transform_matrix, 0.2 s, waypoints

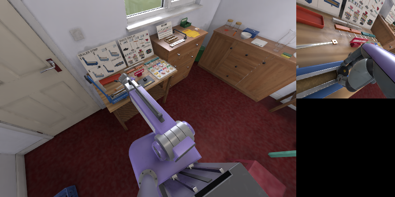R 676 27 86, -1 0 -100, 83 -56 -1, 20, tips 16 30 122, 23 64 123, 6 65 122, -8 28 67, -17 30 58. Base. Camera 19 142 831, 49 -23 -84, -43 -90 0
matrix: 0.563 0.826 -0.014 0.676 0.826 -0.563 0.000 0.027 -0.008 -0.011 -1.000 0.086; gripper: 0.020; thumb: 0.016 0.030 0.122; index: 0.023 0.064 0.123; middle: 0.006 0.065 0.122; ring: -0.008 0.028 0.067; little: -0.017 0.030 0.058
base: 0.000 0.000 0.000

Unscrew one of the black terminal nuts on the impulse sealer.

matrix: 0.118 0.993 -0.003 0.676 0.993 -0.118 -0.002 0.025 -0.002 -0.002 -1.000 0.086; gripper: 0.005; thumb: 0.015 0.039 0.118; index: 0.023 0.061 0.122; middle: 0.006 0.061 0.121; ring: -0.008 0.028 0.064; little: -0.017 0.031 0.057
